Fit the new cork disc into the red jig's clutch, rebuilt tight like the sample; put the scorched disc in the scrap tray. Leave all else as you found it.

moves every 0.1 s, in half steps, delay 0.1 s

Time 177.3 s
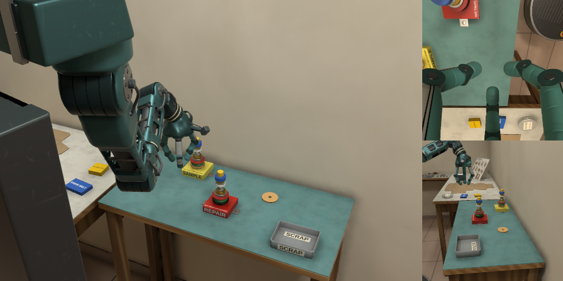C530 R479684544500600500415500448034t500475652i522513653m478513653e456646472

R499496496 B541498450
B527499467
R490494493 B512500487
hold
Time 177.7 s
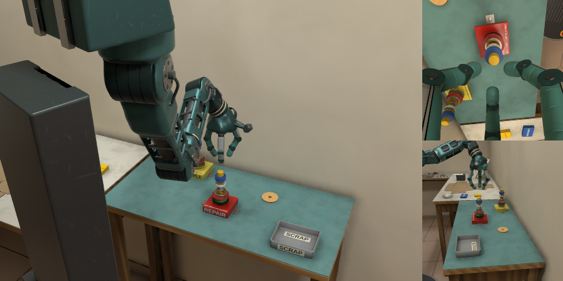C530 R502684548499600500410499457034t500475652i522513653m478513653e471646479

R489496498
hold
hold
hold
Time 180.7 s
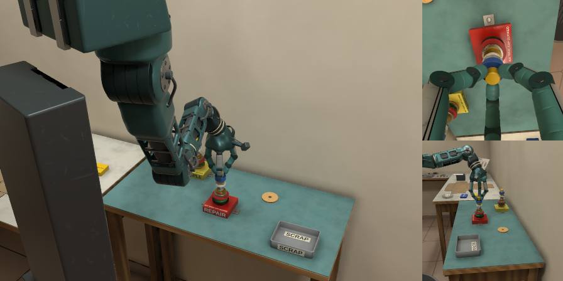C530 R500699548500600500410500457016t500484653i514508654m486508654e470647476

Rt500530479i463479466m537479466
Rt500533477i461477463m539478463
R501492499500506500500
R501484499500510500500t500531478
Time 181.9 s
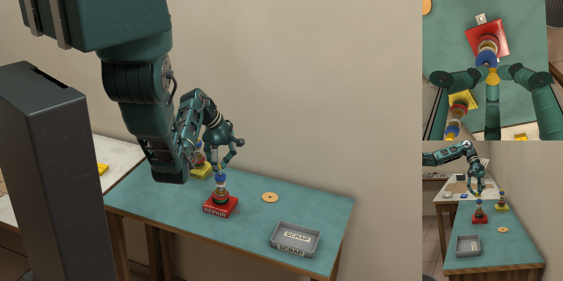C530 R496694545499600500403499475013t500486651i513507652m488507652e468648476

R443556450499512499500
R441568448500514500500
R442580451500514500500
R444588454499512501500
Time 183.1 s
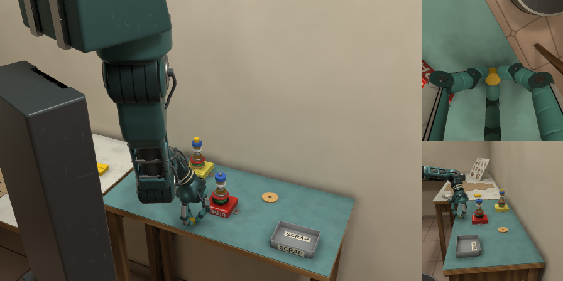C530 R477732528499600500400499497013t500486651i513507652m488507652e461653465

hold
R500500500
Rt500524485i468482475m531483476
Rt500509496i488493494m512493494
R500500500500498500500t500499500i500500501m500500501
Rt500499500i501500500m499501500
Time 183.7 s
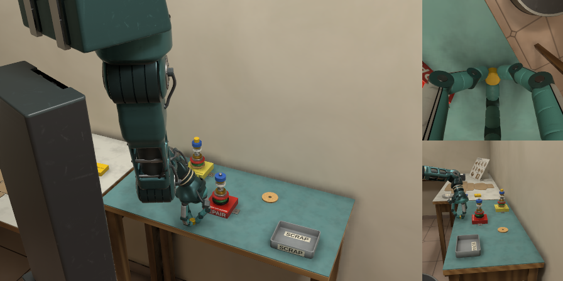C530 R477733528500600500400500498014t500484652i514508653m487507652e461652466

R500500500t500499499i501501499m499501499
Rt500499499i501501499m499501499
R500498500500498500500t500495499i505503499m495503499
R500488500500494500500t500487501i511506500m488507500
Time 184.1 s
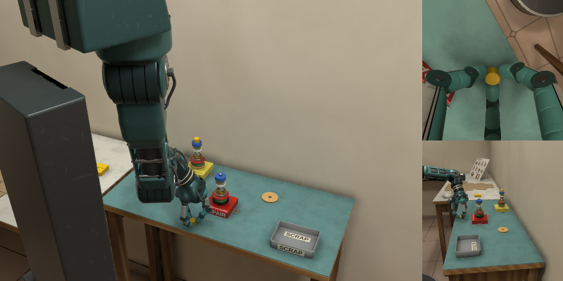C530 R477733529500600500400500497019t500482651i516509652m485509652e461653466

R501474499500488500500t500486501i512507500m488507500
R500452500500486500500t500491501
R501434501500486500500
R510418510500486500500t500499500
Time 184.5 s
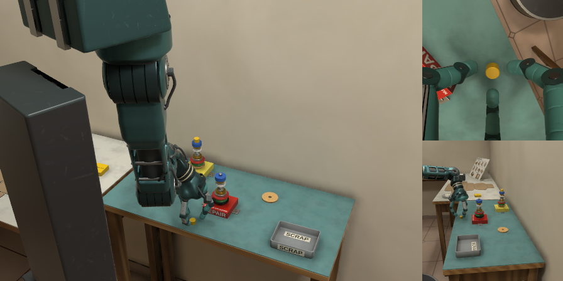C530 R477727528500600500401500490045t500469652i527515652m474515652e461654463

R523408519500486500500
R537406531500486500500
R550408541500486500500
R558410549500486500500
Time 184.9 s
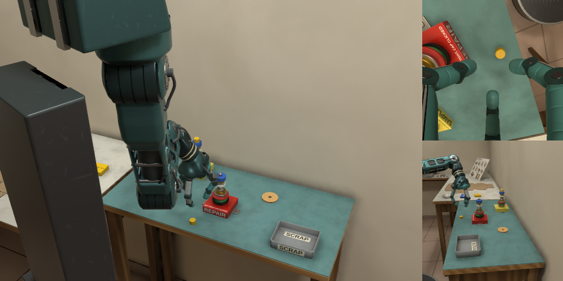C530 R482707533500600500402500479048t500468652i528516652m472516652e463653464

R561416551499486501500
R561428551500486500500
R556448546500488500500
R544486535500488500500
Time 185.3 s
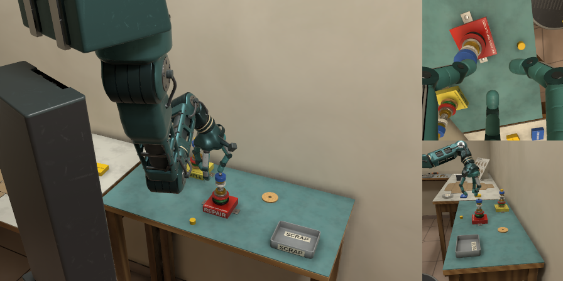C530 R493692542499600500405499470048t500468652i528516652m472516652e467649473

R531522526500486500500
R515552514501486499500
R504562504501486499500
R499556499501490499500
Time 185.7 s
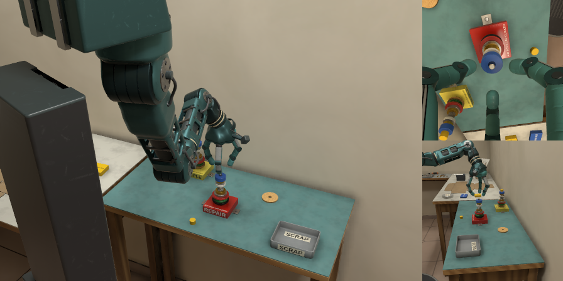C530 R500694548499600500408499461048t500468652i528516652m472516652e470647477

R499538499
R499518501
R500506500500500500500
hold
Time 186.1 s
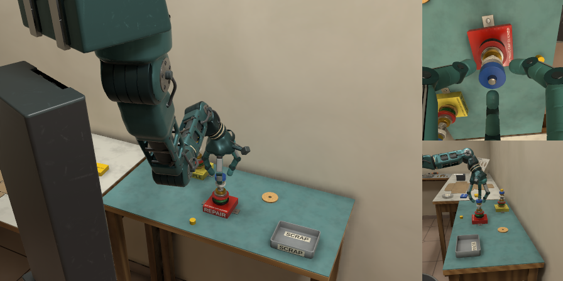C530 R500703548500600500410500457048t500468652i528516652m472516652e470648476

hold
Rt500505500i496498500m503498500
hold
Rt500505500i496498500m503498500
Rt500505500i496498500m503498500
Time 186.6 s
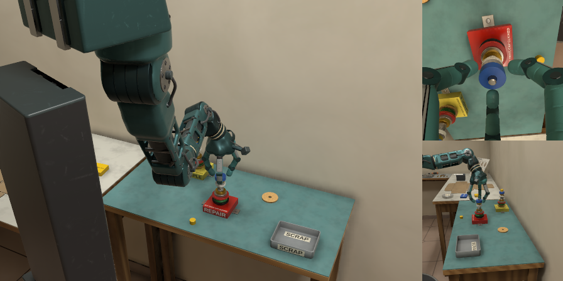C530 R500703548500600500410500457042t500471652i526515652m474515652e470648476

Rt500505500i496498500m503498500
Rt500505500i496498500m503498500
Rt500499500i496498500m503498500
Rt500499500i499499500m499500500
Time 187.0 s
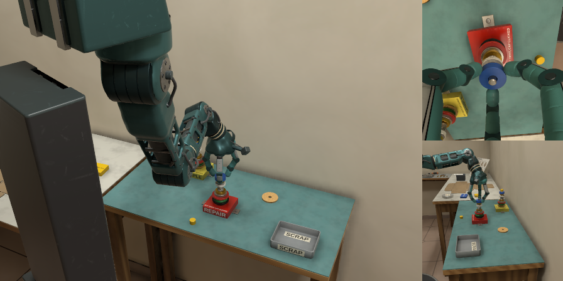C530 R500703548500600500410500457034t500475653i521512653m477513652e470648476

Rt500505498i495497498m504497498
Rt500510497i490494496m510494496
hold
Ri491495496
R500496500500496500500
R500488500500492500500
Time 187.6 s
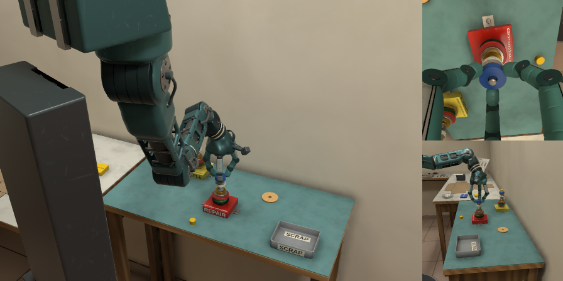C530 R500703548500600500410500457031t500477652i520512652m478513652e470648476

R500472500500490500500t500508497i491495496
R500454500500488500500
R503448494500488500500
R506458484500488500500i490495495m510495496
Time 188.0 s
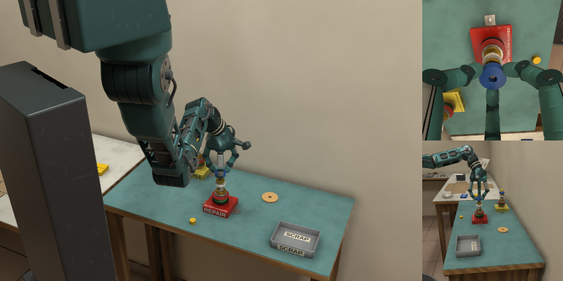C530 R500698548500600500413500451031t500477653i520512652m478513652e470648475

R513486468500488500500t500509496i490494495
R519520453500488500500m510495496
R525552441499488501500m510495496
R526572437499488501500
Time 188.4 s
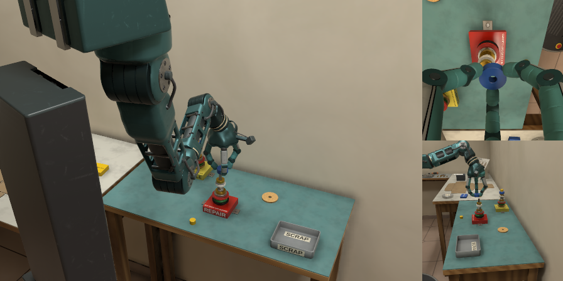C530 R503696541500600500418500443031t500477652i520512652m478513652e471652467

R526584437500488500500
R525590438501488499500
R521592448500488500500
R515592460500490500500
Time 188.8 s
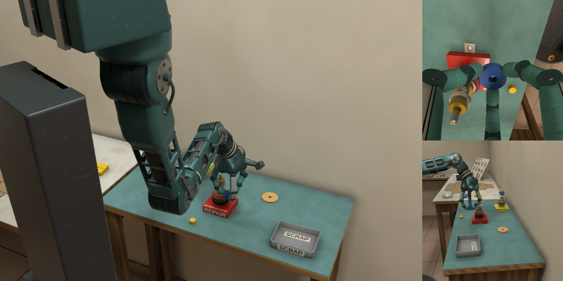C530 R508710529500600500422499437031t500477652i520512652m478513652e470655457

R510584474500490500500t500510496i488494495m512494495
R504570487501488499500t500511496i487493494m513493494
R501550499501490499500i487493494m513493494
R499534501500494500500i487493494m513494494
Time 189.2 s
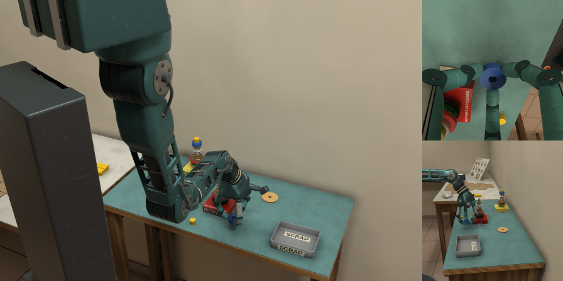C530 R510729523500600500428499430031t500477652i520512652m478512652e470656454

R501518501i487493494m513494494
Ri487494494m513494494
Ri487494494m513494494
Ri487494494m513494494
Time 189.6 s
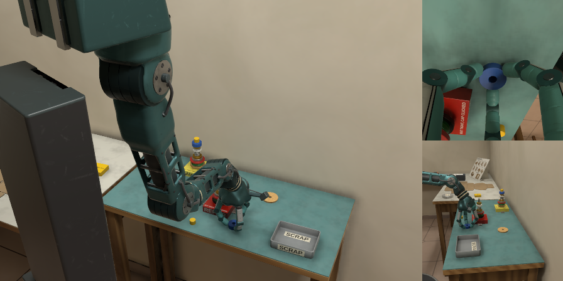C530 R510732524500600499430499429031t500477652i520512652m479512652e470655455

Ri487494494m513494494
Rt500506498i493497498m507497498
Rt500499500i499500500m501500500
Ri501500500m499500500
Rt500498500i501501500m499501500
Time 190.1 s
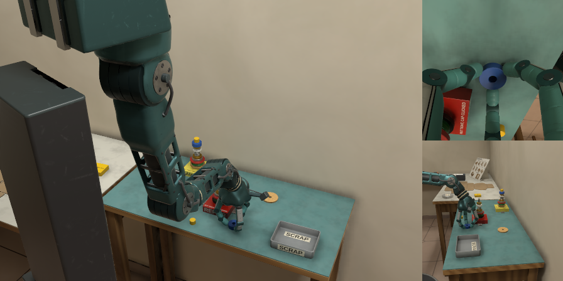C530 R510732523500600499430499429033t500476653i521512652m477513652e470655454

R500496500500510500500t500498500i502501500m498501500
R500490500500526500500t500497500i502501500m498501500
R499476501501536499500t500494500i505503500m495503500
R499460501501540499500m497502500
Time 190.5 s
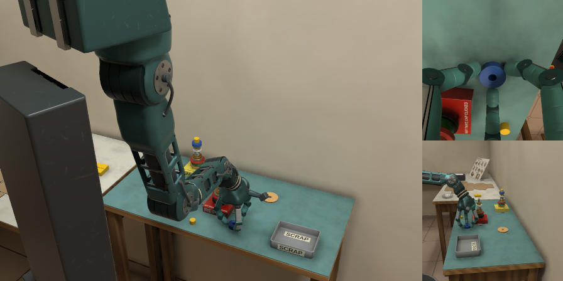C530 R510730523500600500420500440040t500472653i524514652m475515652e470655455

R497444506500540500500
R495432512499540501500
R492422520500540500500
R488418530500540500500
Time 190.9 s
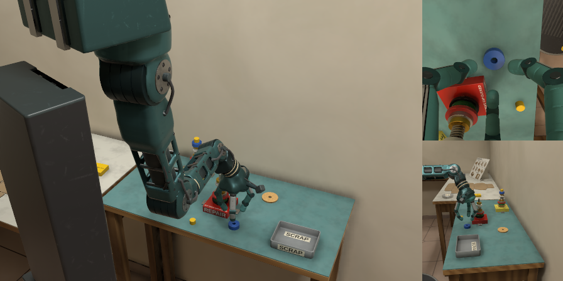C530 R509717526500600501406500465046t500469653i527516653m473516652e469655458

R486418536499540501500
R483418542499540501500
R483420542497542500500
R482422543497542500500
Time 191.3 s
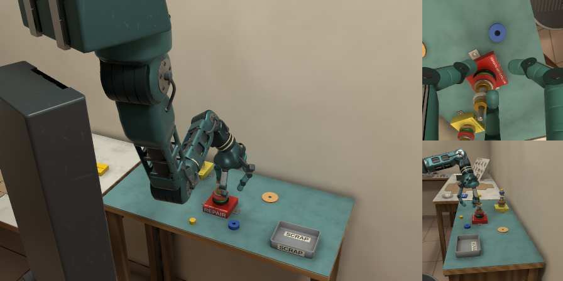C530 R506700534500600501400500494046t500469653i527516653m473516652e470651469

R482426543499540501500
R482432543500540500500
R485450540500540500500
R484474537499540501500
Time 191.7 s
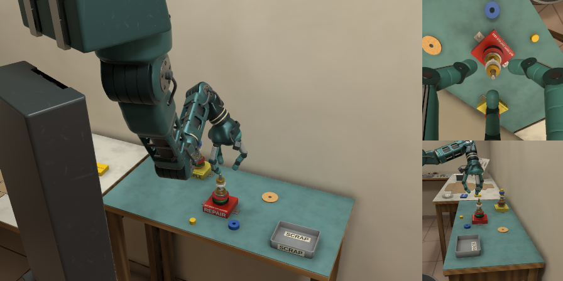C530 R503687541500600501402500520046t500469653i527516653m473516652e471645480

R487506532499540501500
R490536526500540500500
R494554516500540500500
R499560507500540500500
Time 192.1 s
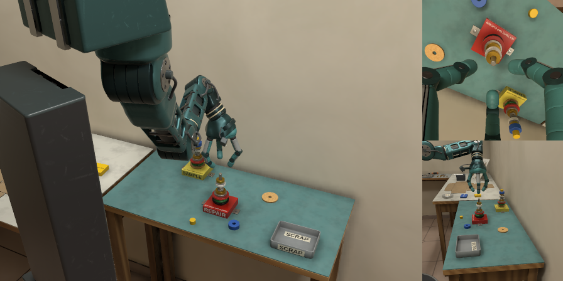C530 R500692548500600500413500550046t500469653i527516653m473516652e472637491

R501560501500540500500
R500562500500540500500
R500552500501534501500
R500536500501520501500
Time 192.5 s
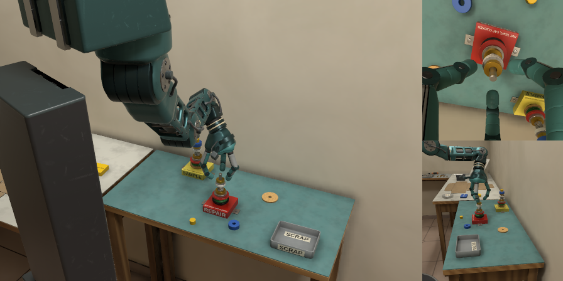C530 R500703548500600500428500569046t500469653i527516653m473516652e474632496

R500520500500508500500
hold
hold
hold
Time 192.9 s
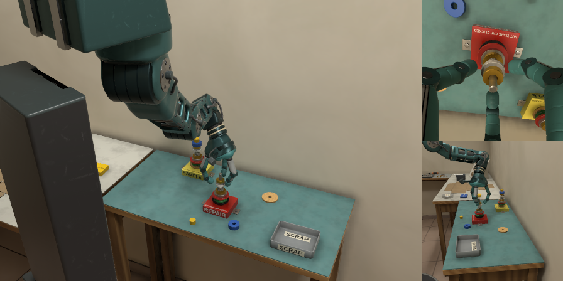C530 R500706548500600500432500574046t500469653i527516653m473516652e475629499

hold
Rt500503500i497499500m502499500
Rt500506500i496497500m504498500
hold
R500500500500498500500t500506500i496497500m504498500
Rt500505500i496497500m504498500
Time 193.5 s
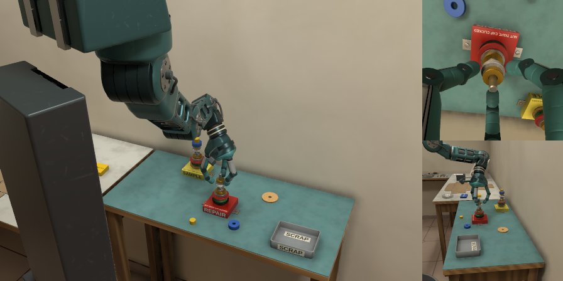C530 R500706548500600500432500573038t500474653i524514653m476514652e475629499

Rt500505500i496497500m504498500
R500500500500498500500t500505500i495497500m504498500
R500500500500496500500t500505500i495497500m504498500
R500500500500492500500t500500499i495497500m504498501
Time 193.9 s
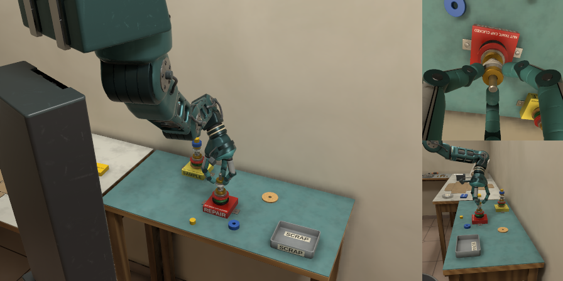C530 R500706548500600500431500572027t500480653i519511653m480511652e475629499

R500500500500484500500t500500499i500500499m504498500
R500502500500454500500t500510496i490494495m508495496
R500502500501422501500t500524488i473484482m525486483
R499500499501398501500t500534479i461477468m535480470
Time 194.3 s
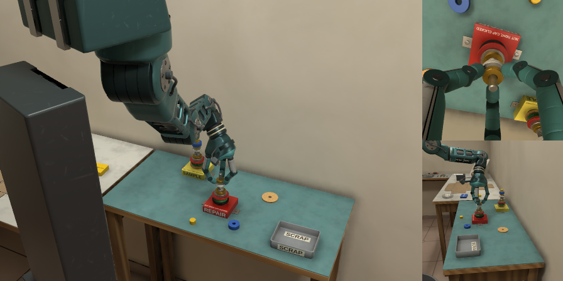C530 R500706548500600500417500555023t500481652i518510653m483510652e472636493

R499500499503384500500t500537475i458475461m540477463
R497498500501376499500t500536476m539477464
R497498500501374499500i459476462
R499498499500376500500
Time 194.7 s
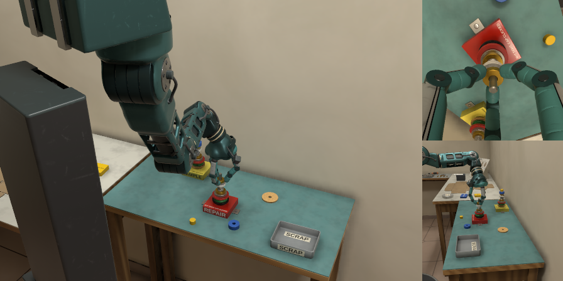C530 R500706548499600500401499488021t500482652i516509652m484510652e470645481

R499498499501382501500
R499498499503406500500
R499498499503436500500
R499498499501466501500
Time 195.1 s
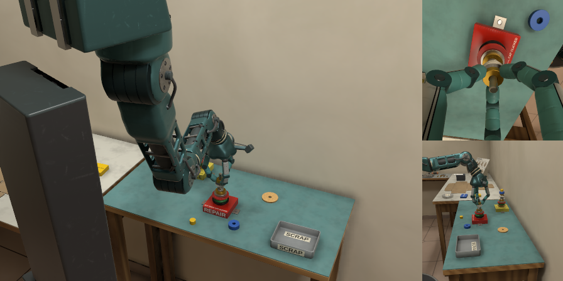C530 R500706548501600500443500418021t500482652i516509652m484509651e471650470

R501498499
Rt500532479i462477467m536479469
hold
Rt500524487i471482479m528484480
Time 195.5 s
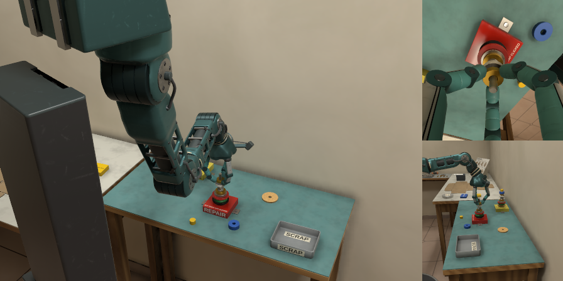C530 R500706548500600500451500413021t500482652i517510652m483510652e472650470

Rt500510496i488493494m512493494
Rt500499500i500500501m500500501
R500498497500502500500i501500500m499500500
R500500497500504500500t500499499i501501499m499500499
R500502500500508500500t500499499i501501499m499501499
R500500500500516500500t500496499i504503499m497502499
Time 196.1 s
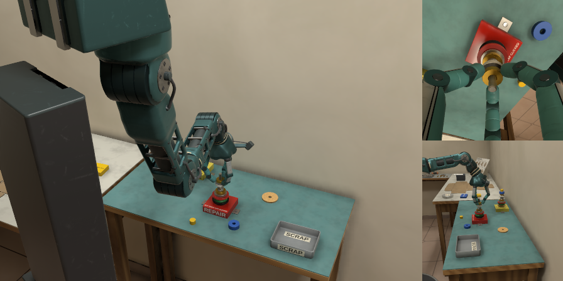C530 R500706548500600500450500414026t500479652i518511652m481511652e472650470

R499500499499548501500t500494500m496503500
R499500499499586501500t500496500i503502500
R499500501500610500500t500498501m499501501
R499498504500620497500
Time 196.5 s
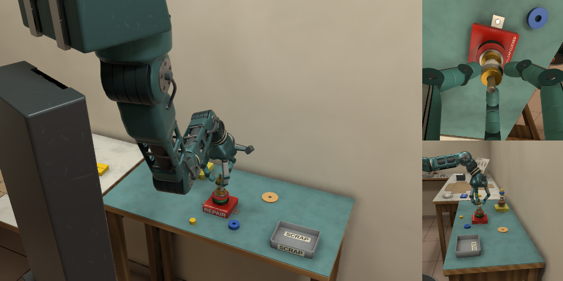C530 R500706547499600499425499434035t500474652i522513652m477513652e471649472

R499500504499624499500
R500498503500624500500
R500500503500624500500
R501500501500624500500
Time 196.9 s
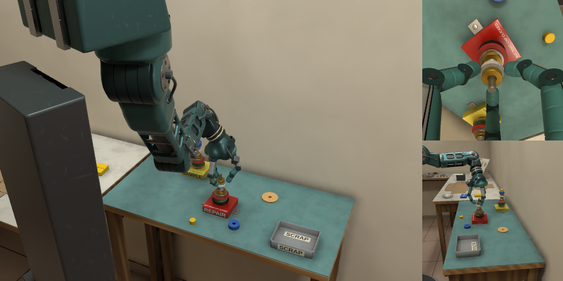C530 R500706548499600500401499514036t500474653i522513652m477513653e471642485

R500498500500624500500
R501498499503624500500
R501498499508624500500
R501498496513624501500
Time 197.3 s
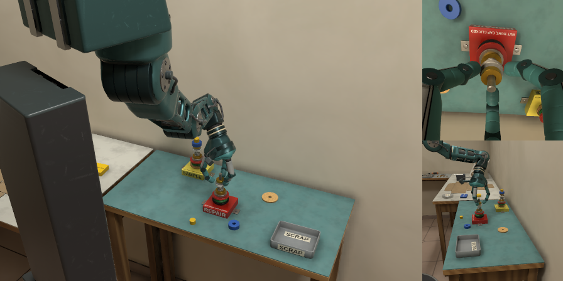C530 R500706548501600503456498590036t500474653i522513652m477513653e478623503

R500500494510624504500
R501500496507624507500
R503500500502624510500
R503502500496624510500
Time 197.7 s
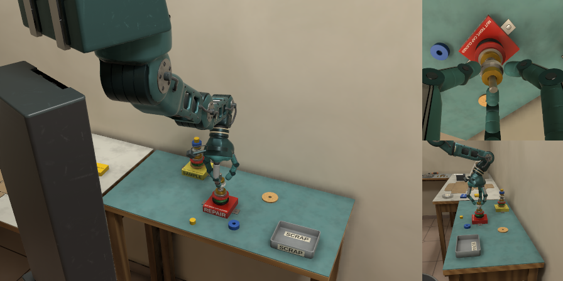C530 R500706548503600508531491595036t500474653i522513652m477513653e484623502

R503500503493624510500
R501500501492624509500
R500500500495624506500
R500500497497624503500
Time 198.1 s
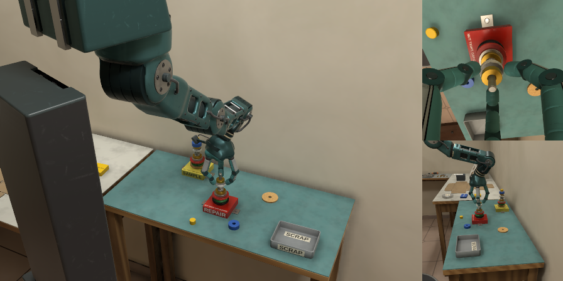C530 R500706548502600502593498536036t500474653i522513652m477513653e489626497

R498500496499624501500
R499500499501624501500
R499502499500624500500
R499502499500624500500
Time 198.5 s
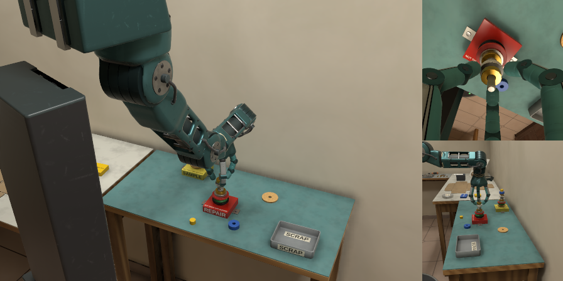C530 R500706548500600499582499442036t500474653i522513652m477513653e483644478

R499500499500622500500
R499500499501620499500
R499500501501602499500
R499500501501576499500
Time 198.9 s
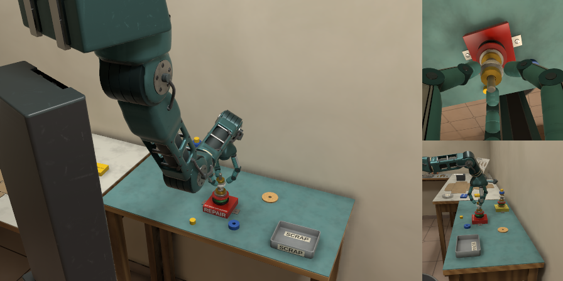C530 R500706548500600499510499401036t500474653i522513652m477513653e475650470

R499500501500546500500
R499500501500520500500
R500500500
hold
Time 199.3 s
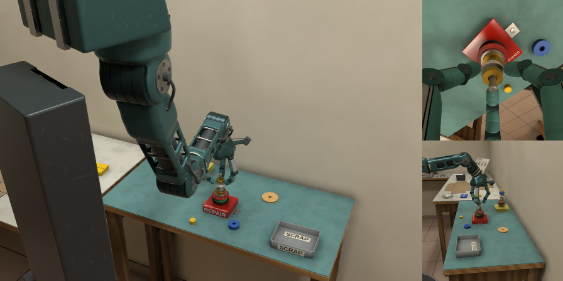C530 R500706548500600500482500402036t500474653i522513652m477513653e474650469

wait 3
R499500499
hold
R499500499
hold
hold
Rt500504500i498499501m503498500
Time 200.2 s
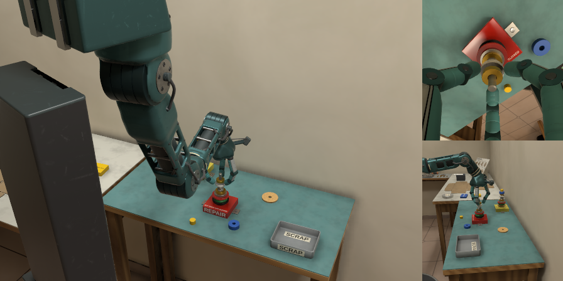C530 R500706548500600500483500402036t500474653i522513652m477513653e473650469

R500500500500498500500t500506500i497498501m505497500
Ri496498500
R500500500500496500500t500506500i495497500m505497500
R500500500500492500500t500501500i495497500m505497500
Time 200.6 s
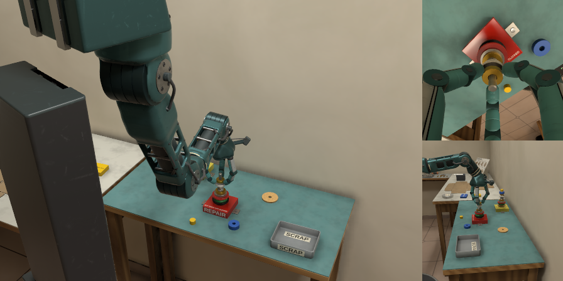C530 R500706548500600500484500401027t500478653i519511653m482511653e474650469

R501500499500482500500t500502499i499499499m502499499
R500502497500448500500t500509496i490494495m510494495
R501502499500412500500t500517492i482489489m519489489
R500500500499388501500t500522489i477486485m524486485
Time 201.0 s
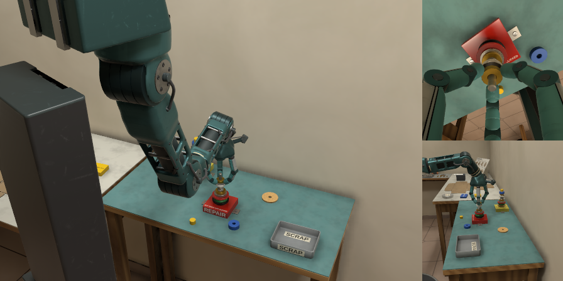C530 R500706548500600499518499402023t500479653i517510652m484509652e476649470

R500500500499378501500m522487485
R500498500501376501500
R499498501501376501500t500520490
R499498501500376500500
